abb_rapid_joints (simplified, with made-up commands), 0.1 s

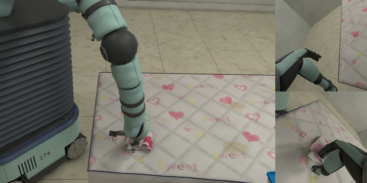R joints 10 57 -52 60 18 27 12, 234 -458 26, -8 -5 -100, 85 52 -10, 32, tips 13 17 104, 18 62 105, 3 62 105. L joints 38 8 -47 105 10 -103 89, 466 -20 251, 0 0 -100, -100 0 0, 81, tips 13 10 103, 18 -89 104, 3 -89 105. Torso joints 16. Camera -312 -911 812, 62 51 -60, 67 -74 5
T_ROB_R: MoveAbsJ [9.9,56.6,-52.3,59.5,17.9,26.6,11.7], v10, fine, tool0;
T_ROB_R: g_MoveTo 32.0;
T_ROB_R: Set_thumb [12.8,17.0,104.4];
T_ROB_R: Set_index [17.8,61.6,105.3];
T_ROB_R: Set_middle [3.5,61.6,105.2];
T_ROB_L: MoveAbsJ [37.6,7.7,-47.4,105.2,9.8,-103.1,89.0], v10, fine, tool0;
T_ROB_L: g_MoveTo 80.6;
T_ROB_L: Set_thumb [12.8,10.3,103.3];
T_ROB_L: Set_index [17.8,-89.0,104.3];
T_ROB_L: Set_middle [3.4,-89.5,105.3];
Set_torso [16.4];

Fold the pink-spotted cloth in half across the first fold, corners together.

T_ROB_R: MoveAbsJ [10.0,57.5,-52.9,61.2,18.8,23.3,13.1], v80, fine, tool0;
T_ROB_R: g_MoveTo 32.2;
T_ROB_R: Set_thumb [12.7,17.4,104.4];
T_ROB_R: Set_index [17.9,62.1,105.4];
T_ROB_R: Set_middle [3.1,61.5,104.5];
